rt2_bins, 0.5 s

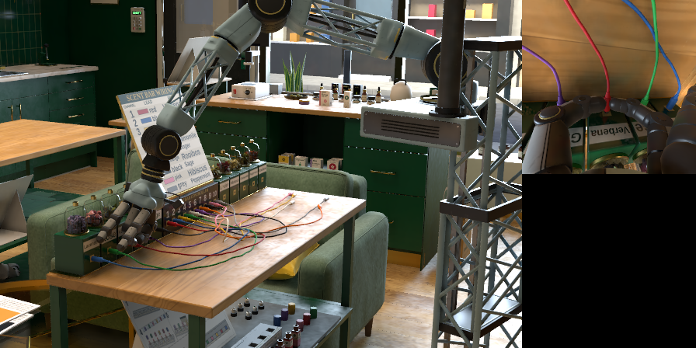R 574 662 921, 10 26 -96, -37 91 21, 4, tips 0 -17 159, 30 126 155, 0 10 160, -30 128 154. Base. Camera -1015 1937 1569, 65 -73 -22, -74 -67 2

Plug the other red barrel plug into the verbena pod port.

0 131 127 129 132 118 125 255 128 128 128 128 128 128 128 128 128 128 128 128 128 128 128
